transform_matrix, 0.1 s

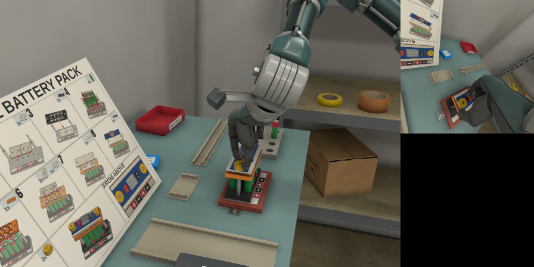R 450 -40 112, 1 0 -100, 59 -81 1, 19, tips 15 23 124, 15 70 126, 6 43 74, -10 40 66, -21 39 59. Base. Camera 289 666 517, 30 -85 -44, -94 -33 0
matrix: 0.806 0.591 0.006 0.450 0.591 -0.806 -0.003 -0.040 0.003 0.006 -1.000 0.112; gripper: 0.019; thumb: 0.015 0.023 0.124; index: 0.015 0.070 0.126; middle: 0.006 0.043 0.074; ring: -0.010 0.040 0.066; little: -0.021 0.039 0.059
base: 0.000 0.000 0.000

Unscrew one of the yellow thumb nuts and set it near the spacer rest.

matrix: 0.806 0.592 0.005 0.451 0.592 -0.806 -0.003 -0.040 0.002 0.006 -1.000 0.106; gripper: 0.012; thumb: 0.015 0.026 0.124; index: 0.015 0.064 0.126; little: -0.022 0.039 0.059
